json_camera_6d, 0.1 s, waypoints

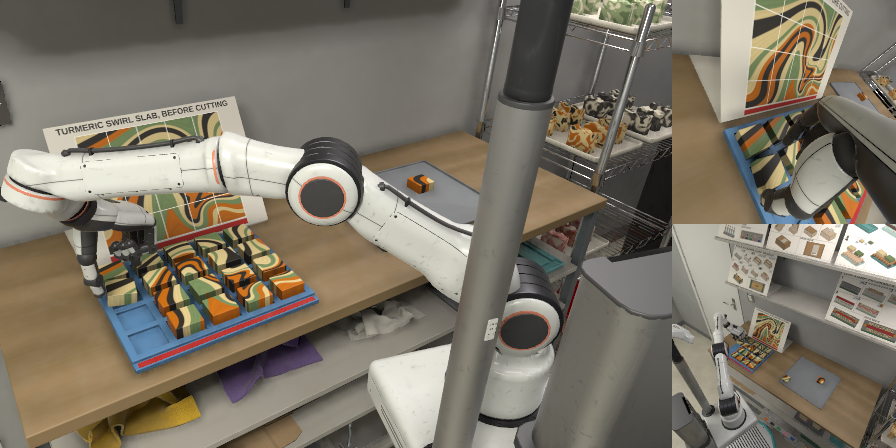R -406 89 1079, -4 85 52, 37 -47 80, 52, tips 21 16 177, 22 117 178, 9 62 105, -14 57 94, -30 55 85. Base. Camera 724, 4 -85 -52
{"arm": {"position": [-0.406, 0.089, 1.079], "rotation": [-0.929, -0.221, 0.297, 0.368, -0.474, 0.800], "gripper": 0.052, "thumb": [0.021, 0.016, 0.177], "index": [0.022, 0.117, 0.178], "middle": [0.009, 0.062, 0.105], "ring": [-0.014, 0.057, 0.094], "little": [-0.030, 0.055, 0.085]}, "base": [0.000, 0.000, 0.000]}

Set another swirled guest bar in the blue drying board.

{"arm": {"position": [-0.406, 0.089, 1.079], "rotation": [-0.934, -0.213, 0.288, 0.356, -0.476, 0.804], "gripper": 0.045, "thumb": [0.021, 0.023, 0.177], "index": [0.022, 0.113, 0.178], "middle": [0.009, 0.062, 0.103], "ring": [-0.014, 0.057, 0.092], "little": [-0.029, 0.056, 0.083]}, "base": [0.000, 0.001, 0.000]}
